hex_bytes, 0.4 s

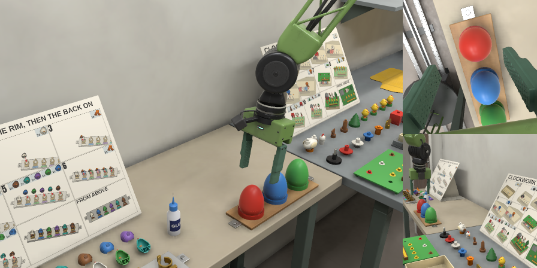R 139 574 909, -11 99 -11, -68 0 73, 80. Base. Camera 699, 1 47 88, 100 -1 0

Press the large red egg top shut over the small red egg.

7787025D27FF6727FF000800800800
